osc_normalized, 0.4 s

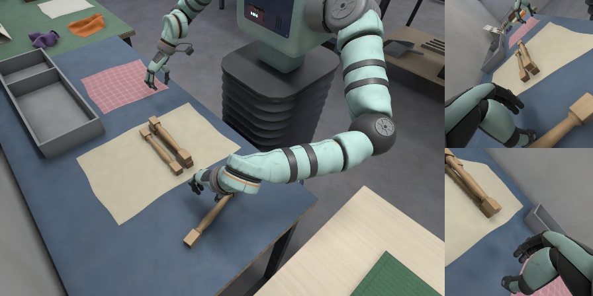R 359 -218 71, 0 0 -100, 100 -1 0, 34, tips 13 16 104, 18 63 105, 3 63 105. L 507 246 65, 0 -1 -100, -29 96 -1, 38, tips 12 -14 104, 18 -65 106, 3 -64 106. Base. Camera 725 559 679, -42 -50 -75, -76 65 0

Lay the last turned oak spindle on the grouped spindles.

[0.000, 0.002, 0.000, 0.000, 0.000, 0.000, 0.15, 0.000, 0.000, 0.000, 0.000, 0.000, 0.000, 0.000, 0.000, 0.000, 0.026, 0.174, -0.126, 0.002, -0.003, -0.069, 0.07, 0.000, 0.000, 0.000, 0.000, 0.000, 0.000, 0.000, 0.000, 0.000, 0.000, 0.000, 0.000]
